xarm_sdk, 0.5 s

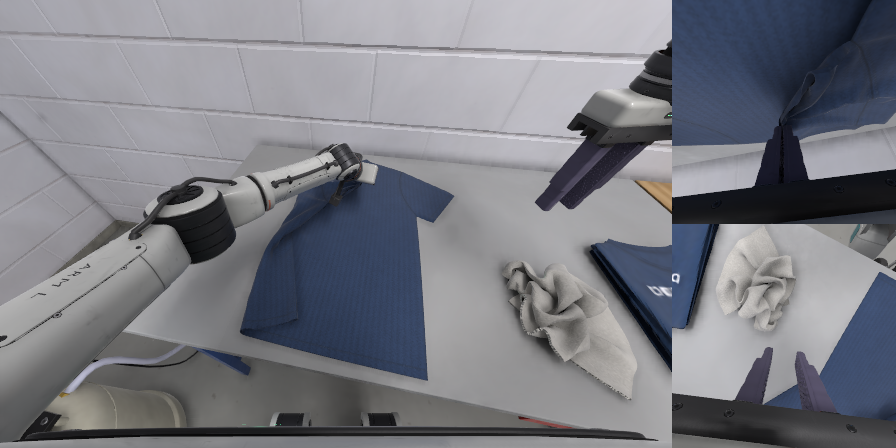R 434 -381 1031, 0 0 -100, -10 99 0, 35. L 746 -80 848, 70 -26 -67, 34 94 0, 2. Base. Head 0 48. Camera 149 0 1288, 67 0 -74, 0 -100 0
right.set_servo_cartesian([433.5, -380.6, 1030.6, -179.9, -0.2, -174.2])
right.set_gripper_position(229)
left.set_servo_cartesian([746.1, -79.8, 847.8, -179.6, 47.9, 160.2])
left.set_gripper_position(14)
base.move(0.0, 0.0, 0.0)
head.move(-0.1, 48.1)

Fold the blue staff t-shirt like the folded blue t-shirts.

right.set_servo_cartesian([433.5, -380.7, 1030.6, -179.9, -0.2, -174.2])
left.set_servo_cartesian([745.5, -83.7, 839.4, -179.6, 48.0, 160.2])
left.set_gripper_position(18)
